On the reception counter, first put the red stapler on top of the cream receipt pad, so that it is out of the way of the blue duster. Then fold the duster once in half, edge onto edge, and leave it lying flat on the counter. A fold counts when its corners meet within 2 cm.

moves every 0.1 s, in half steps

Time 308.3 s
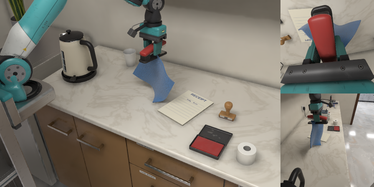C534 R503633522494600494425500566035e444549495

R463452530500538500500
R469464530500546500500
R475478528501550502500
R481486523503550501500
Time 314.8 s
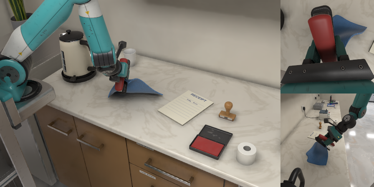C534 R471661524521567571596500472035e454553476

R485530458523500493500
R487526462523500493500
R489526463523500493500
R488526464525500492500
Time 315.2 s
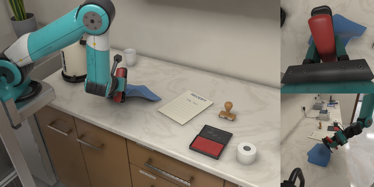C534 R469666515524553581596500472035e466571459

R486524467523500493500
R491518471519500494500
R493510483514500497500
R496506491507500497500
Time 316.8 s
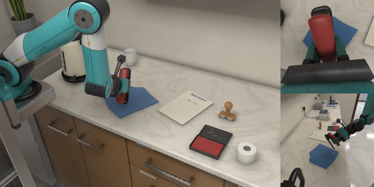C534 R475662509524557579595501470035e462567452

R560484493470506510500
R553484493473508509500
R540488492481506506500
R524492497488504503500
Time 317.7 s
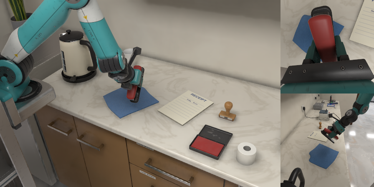C534 R486659508524572565594500465035e454553464

R511504500497500503500
R523508499491502506500
R546514501484504509500
R565518502477506512500
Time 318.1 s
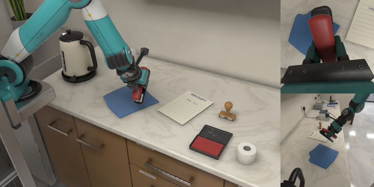C534 R493662508521579558593502463035e454553467

R578522501473506513500
R582524501471508514500
R584524500469510515500
R587524501469510515500
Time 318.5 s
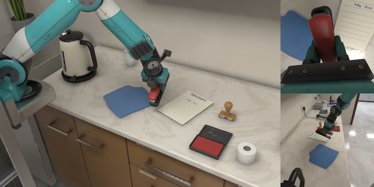C534 R511668508514591538590504457035e459559476

R584524500471508514500
R586524500468508513500
R586524500468510511500
R582526499470508510500
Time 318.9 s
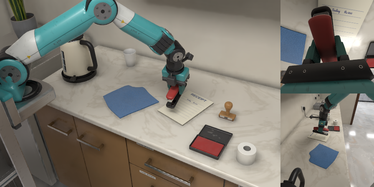C534 R529673508507599516587502450035e466573484

R566538499474506511500
R548550500478506509500
R523552499485502506500
R506546500491500504500
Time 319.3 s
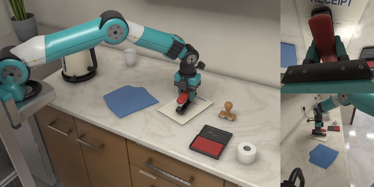C534 R537683508500600501585501448035e472593490

R499532498
R500522500
R499510498
R499510498
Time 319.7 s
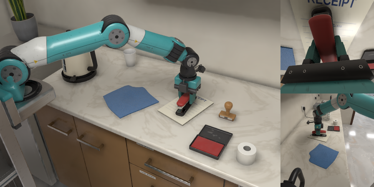C534 R537686508500600499585500448035e472597491

hold
hold
R500498500500500500500
hold
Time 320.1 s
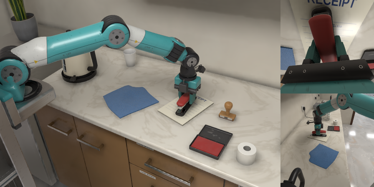C534 R537686508499600498585500448035e472598491

hold
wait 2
R500498500
R500500500500500500523
hold
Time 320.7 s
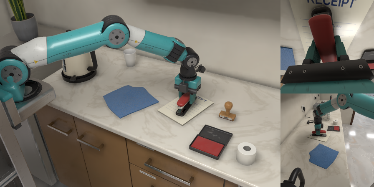C534 R538686508499600499585500447037e472598491

hold
hold
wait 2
R500494500
R500482500e500480500
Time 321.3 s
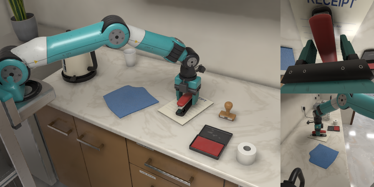C534 R538686508499600499585500447058e472597491

R500466500e500464500
R500454500e500452500
R498450501e500450500
R498452501e500452500
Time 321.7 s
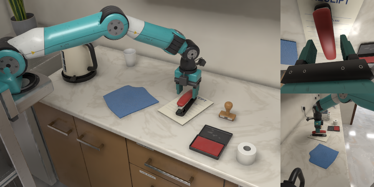C534 R538677508499600499585500447058e472588491

R500460500e500460500
R500478500
hold
hold
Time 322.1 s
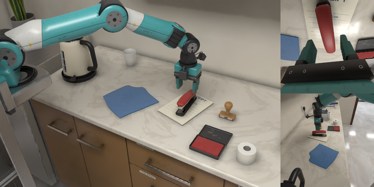C534 R537672508499600499585500447058e472583491

R500496500
hold
hold
R490500506500494500500
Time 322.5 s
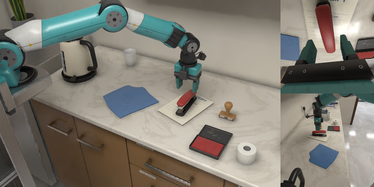C534 R537671508499600499585500448058e472583491

R478502515501486502495
R458506530500474504500
R441510541500466504490
R428510551500458504500
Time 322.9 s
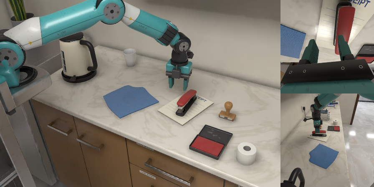C534 R527673515497600498594502466048e470578495

R424510552500454506495
R419512557501452508500
R419512555501452508496
R420512554500454506500
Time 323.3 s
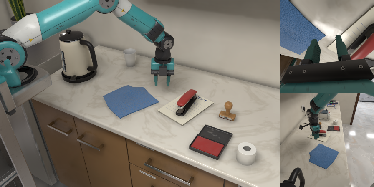C534 R510676527493600497600507502039e465571503

R422512553501454508496
R426512552503456507500
R435510546503462507500
R450508536502470506500
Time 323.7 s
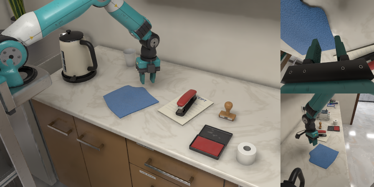C534 R495678537489599496594512532035e459568512

R472504520502482504500
R486502508
R494500502500498500500
hold
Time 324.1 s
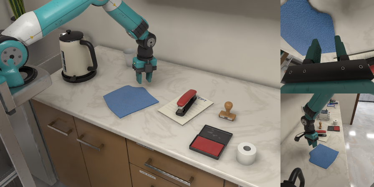C534 R492679539489599495592512537035e458568514

hold
R503512501
R504526500500498500500
R504546498
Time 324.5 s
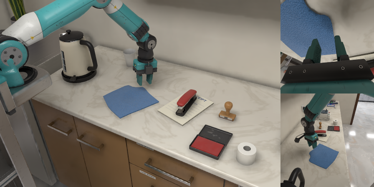C534 R493682539489599495592512538035e458570514

R504558498502496499500
R504552498
R502536499
R502524499
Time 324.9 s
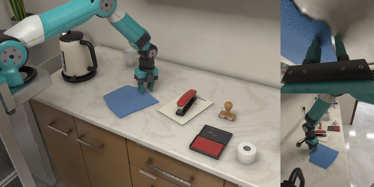C534 R493692539489599496591512539035e461579515

R500520500
hold
hold
R500506500497500503491
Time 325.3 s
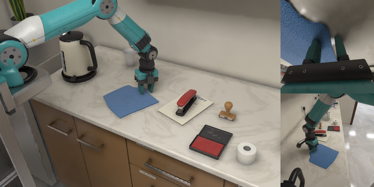C534 R494693539489599496591512539035e461581515

R500506500496500506483
R497506499497500508500
R497506499496500510490
R497506499494500511500
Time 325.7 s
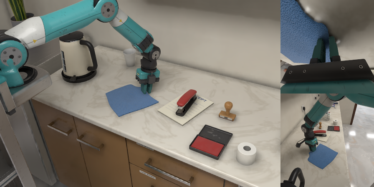C534 R494693539482598493590519539013e462583515

R497506499494500511496
R497506499497500508494
R495506498500500504495
R495506498
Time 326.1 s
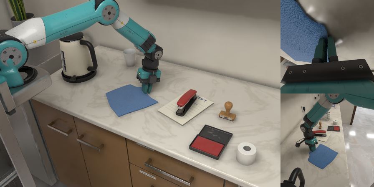C534 R494693539478597491589524539007e462586515

hold
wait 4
R495496498497498499500
R492482497497498497500
R489464494497498493500
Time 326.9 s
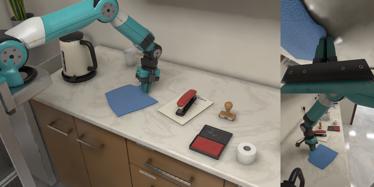C534 R493691538479597490589523539004e462584515

R485450491500498489500
R478440487502496488500
R468438480506496487500
R460444475511498480500
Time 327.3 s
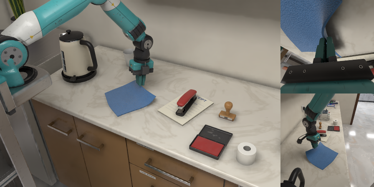C534 R487679535489599493590513542004e457567515

R453454469514498475500
R446466468515496474500
R446476468516496476500
R460486475511498480500
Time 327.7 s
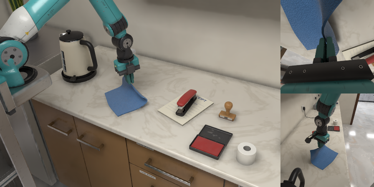C534 R476672528508600504589491544004e450550511

R474492485507500486500
R489498494
hold
hold
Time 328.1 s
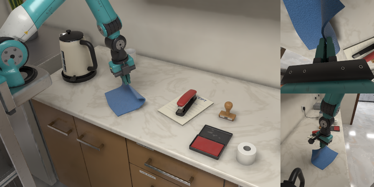C534 R474671527512599507589486544004e448548510

hold
hold
hold
R498500501
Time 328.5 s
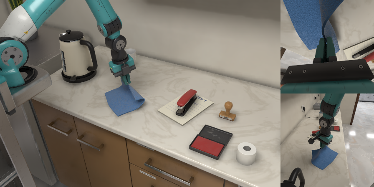C534 R474671527512599506589487544004e448548510

hold
hold
hold
hold
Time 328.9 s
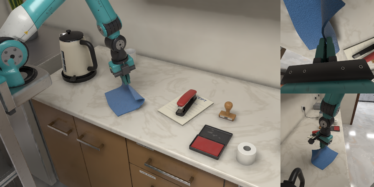C534 R474671527512599506589487544004e448548510

hold
hold
hold
hold
